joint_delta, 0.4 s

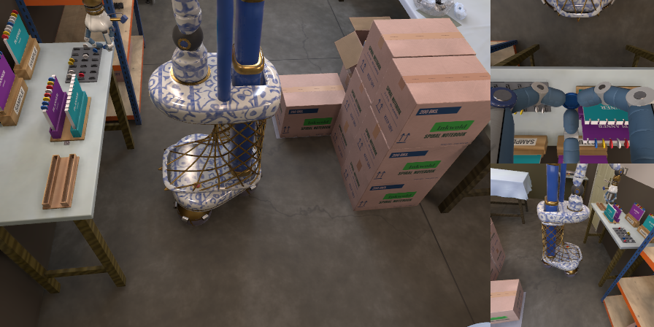R joints 16 -2 9 127 0 55 -68, 368 -42 1003, -1 0 -100, 50 87 0, 17, tips 0 -17 132, 14 7 132, -15 7 133. Torso joints 513. Base. Camera 48 1201 1915, -12 -58 -80, -99 13 6

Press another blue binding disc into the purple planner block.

R500499500501500500499485t500503499i497499499m505497497 B554520501
